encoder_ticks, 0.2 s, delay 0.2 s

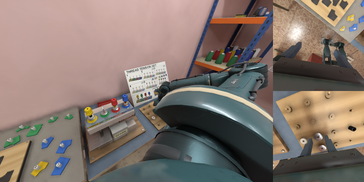R joints 77 110 -108 117 80 -61 29, 223 -505 829, -1 1 -100, -34 -94 -1, 41. L joints -6 114 26 123 119 -91 40, 323 329 1112, 0 0 -100, 0 -100 0, 110. Torso joints 398. Base. Head -51 37. Camera 84 -68 1340, 50 -62 -60, -78 -63 0
2920,3297,820,3375,2961,1354,2373,41,1975,3341,2339,3448,3408,1007,2505,110,398,0,0,2048,1468,2470

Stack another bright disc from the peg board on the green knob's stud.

2916,3289,811,3371,2955,1367,2381,41,1974,3342,2339,3448,3408,1007,2505,110,398,0,0,2048,1469,2470
